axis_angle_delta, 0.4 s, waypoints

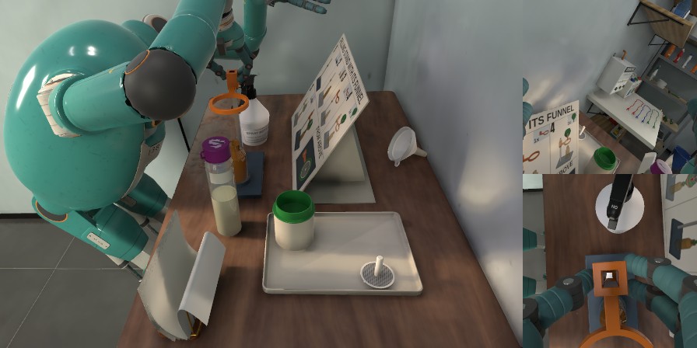R 365 -11 261, -1 41 -91, 100 6 1, 20, tips 0 -19 145, 12 19 146, -12 19 146. L 518 64 413, 51 -86 4, -78 -44 45, 126, tips 0 75 145, 12 -74 147, -12 -74 147. Camera 557 -866 613, -13 79 -60, 99 11 -7

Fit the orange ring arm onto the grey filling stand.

right position: 0.1 -0.1 -4.4; rotation: -0.66 -0.75 0.07 0.1; gripper: 0.5; thumb: 0.0 2.0 -0.9; index: 0.0 -1.6 -0.6; middle: 0.0 -1.6 -0.6
left position: 0.0 0.0 0.0; rotation: 0.80 -0.57 -0.20 0.8
